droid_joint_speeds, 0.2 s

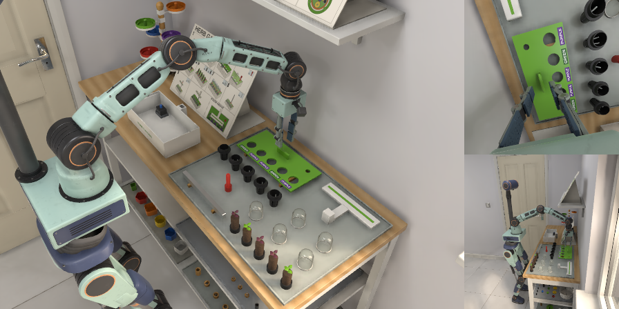R joints -3 61 -32 56 30 71 65, 672 -125 106, 0 1 -100, -100 0 0, 40. Torso joints 409. Base. Camera -151 -935 1058, 44 60 -67, 80 -60 0

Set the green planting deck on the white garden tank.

[0.00, 0.03, 0.01, 0.01, 0.01, -0.04, -0.01, 0.71, 0.000, 0.000, 0.000, 0.00]
